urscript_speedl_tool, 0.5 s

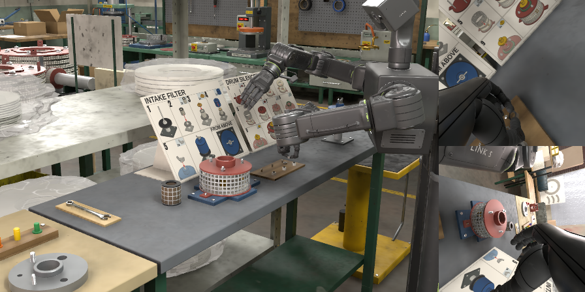R 108 383 1815, -52 84 15, -27 0 -96, 72, tips 13 -3 104, 18 82 105, 4 81 105, -11 82 102, -23 82 89. L 247 592 1883, 0 100 0, 70 0 -71, 4, tips 15 -26 90, 15 -49 92, 6 -37 56, -8 -35 51, -18 -34 46. Base. Camera 614, 0 28 96, 100 -1 0

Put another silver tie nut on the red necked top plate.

speedl(in_tool([0.000, 0.000, 0.000, 0.00, 0.00, 0.00]), a=5) # right
rq_move(27) # right
set_thumb([0.000, 0.000, 0.000]) # right
set_index([0.000, 0.000, 0.000]) # right
set_middle([0.000, 0.000, 0.000]) # right
set_ring([0.000, 0.000, 0.000]) # right
set_little([0.000, 0.000, 0.000]) # right
speedl(in_tool([-0.178, 0.049, -0.088, 0.00, 0.00, -0.15]), a=5) # left
rq_move(255) # left
set_thumb([0.000, -0.002, -0.001]) # left
set_index([0.000, 0.004, 0.000]) # left
set_middle([0.000, 0.000, 0.000]) # left
set_ring([0.000, 0.000, 0.000]) # left
set_little([0.000, 0.000, 0.000]) # left
set_base([0.000, 0.000, 0.000])
